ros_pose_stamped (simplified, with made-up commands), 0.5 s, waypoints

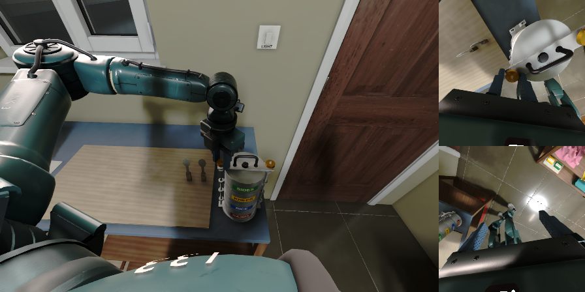R 281 -381 380, 0 1 -100, -48 -88 -1, 110. L 414 157 245, 0 0 -100, -40 -92 0, 31. Base. Head 23 43. Camera 105 32 614, 67 29 -68, 39 -92 0
right_pose: {position: {x: 0.2806, y: -0.3808, z: 0.3798}, orientation: {x: -0.969, y: 0.248, z: 0.001, w: 0.003}}
right_gripper: {position: 0.1100}
left_pose: {position: {x: 0.4144, y: 0.1569, z: 0.2454}, orientation: {x: 0.979, y: -0.204, z: 0.000, w: 0.001}}
left_gripper: {position: 0.0309}
base: {forward: 0.0000, left: 0.0000, turn_left: 0.000}
head: {pan: 0.401, tilt: 0.749}

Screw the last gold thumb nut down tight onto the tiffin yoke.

right_pose: {position: {x: 0.2806, y: -0.3806, z: 0.3797}, orientation: {x: -0.969, y: 0.248, z: 0.002, w: 0.003}}
left_pose: {position: {x: 0.4145, y: 0.1569, z: 0.2454}, orientation: {x: 0.949, y: 0.315, z: 0.000, w: -0.001}}
head: {pan: 0.398, tilt: 0.749}
